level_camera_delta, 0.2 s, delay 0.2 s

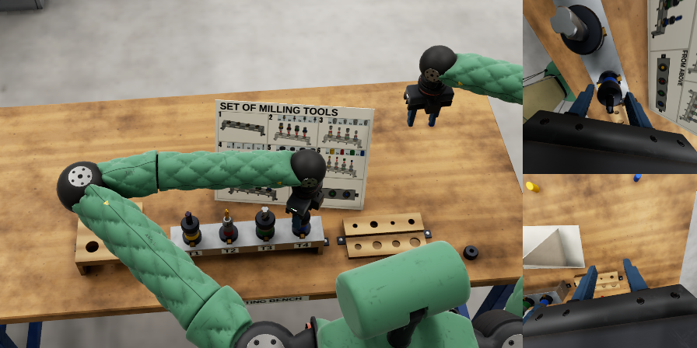R 416 1374 1132, 0 100 0, 99 0 13, 47. L 103 1475 903, 0 100 1, 48 -1 88, 55. Base. Camera 2426, 0 82 57, 100 0 0

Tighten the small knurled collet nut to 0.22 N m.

R500500500 L500500500500472500460 B500500500
